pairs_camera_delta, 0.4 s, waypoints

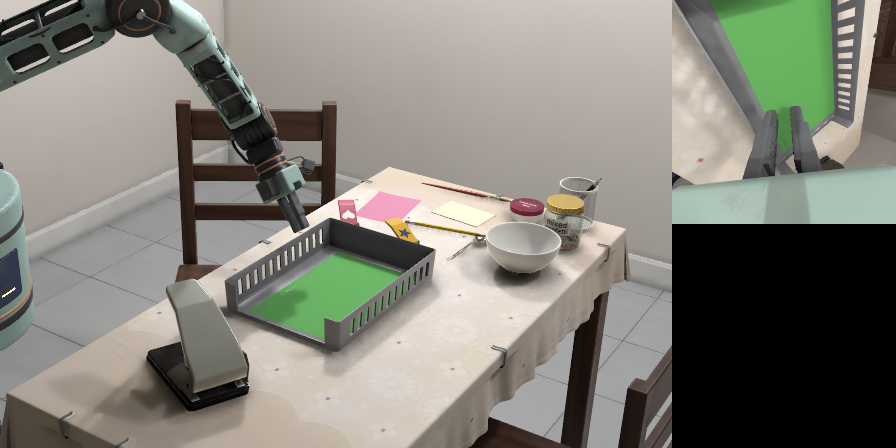R -62 19 2069, 43 90 2, 63 -29 -72, 14. Camera 995, 2 -90 -43

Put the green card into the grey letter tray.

position x=+0 y=-81 z=-37 rotation rx=-5.7 ry=+2.5 rz=-5.6 grip=+40
